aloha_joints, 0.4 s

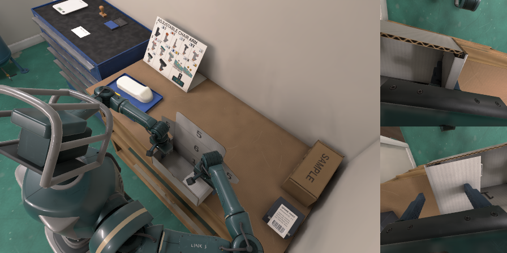R joints 89 55 -94 117 -93 85 -119, 404 -219 913, 0 0 -100, -2 100 0, 90. L joints 72 25 -90 104 -108 87 -100, 397 52 827, 0 0 -100, -1 100 0, 9. Torso joints 375. Base. Camera 43 -411 1845, 46 38 -80, 70 -71 5
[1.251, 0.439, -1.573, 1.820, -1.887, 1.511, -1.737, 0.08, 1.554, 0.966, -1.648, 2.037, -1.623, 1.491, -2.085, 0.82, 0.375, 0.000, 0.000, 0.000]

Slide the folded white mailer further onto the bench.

[1.251, 0.438, -1.572, 1.817, -1.883, 1.513, -1.738, 0.00, 1.438, 0.963, -1.702, 1.996, -1.741, 1.382, -2.103, 0.37, 0.375, 0.000, 0.000, 0.000]
